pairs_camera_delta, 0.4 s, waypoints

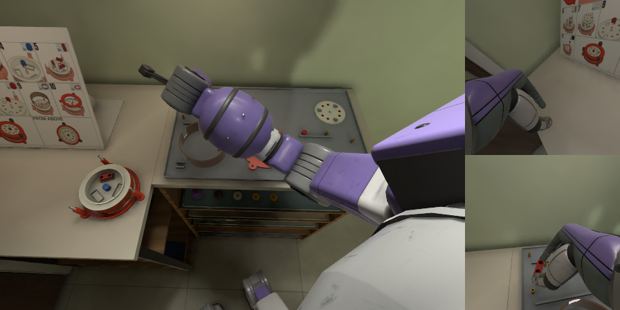R -133 -166 611, -43 22 88, 46 -78 42, 15, tips 15 26 124, 15 66 125, 7 44 65, -10 42 58. L -532 82 414, 0 50 86, 96 23 -14, 9, tips 15 -29 124, 15 -64 125, 7 -43 74, -10 -40 66. Base. Head -29 60. Camera 533, 0 -51 -86

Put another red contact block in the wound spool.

R: position x=-78 y=+70 z=-52 rotation rx=-0.3 ry=-13.2 rz=-21.9 grip=-14 thumb thumb_x=+1 thumb_y=+8 thumb_z=-2 index index_x=+1 index_y=-9 index_z=-2 middle middle_x=+0 middle_y=+0 middle_z=-1 ring ring_x=+0 ring_y=+1 ring_z=-2 | L: position x=+0 y=+0 z=+0 rotation rx=-0.1 ry=+0.0 rz=+0.2 grip=-1 thumb thumb_x=+0 thumb_y=+0 thumb_z=+0 index index_x=+0 index_y=+0 index_z=+0 middle middle_x=+0 middle_y=+0 middle_z=+0 ring ring_x=+0 ring_y=+0 ring_z=+0 | base forward=+0 left=+0 turn_left=+0.0 | head pan=+0.0 tilt=-0.1
